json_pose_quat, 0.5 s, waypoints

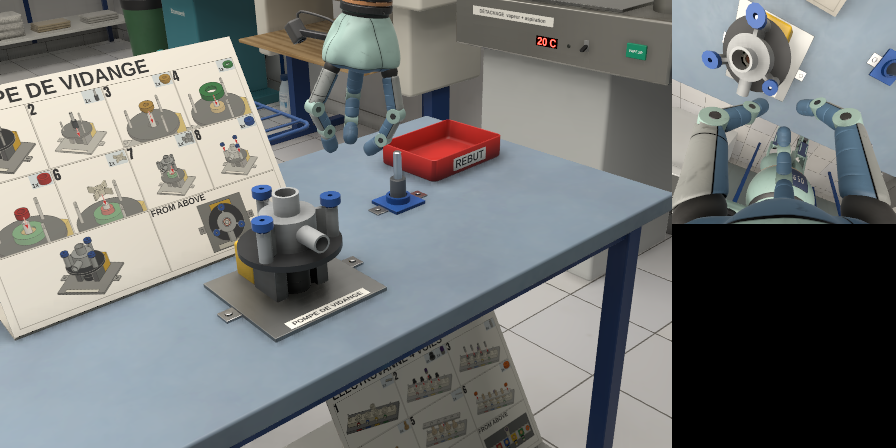R 449 196 189, 6 14 -99, -11 -98 -15, 36, tips 0 -29 146, 22 12 146, -22 12 146. Base. Camera -247 751 514, 72 -54 -44, -62 -78 -5
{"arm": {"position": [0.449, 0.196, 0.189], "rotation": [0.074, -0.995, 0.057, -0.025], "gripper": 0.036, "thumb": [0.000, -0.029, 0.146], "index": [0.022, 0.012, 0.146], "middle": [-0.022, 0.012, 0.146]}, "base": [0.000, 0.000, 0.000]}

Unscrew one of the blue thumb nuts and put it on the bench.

{"arm": {"position": [0.452, 0.232, 0.180], "rotation": [0.104, -0.869, 0.483, 0.011], "gripper": 0.034, "thumb": [0.000, -0.026, 0.147], "index": [0.022, 0.012, 0.147], "middle": [-0.022, 0.012, 0.147]}}
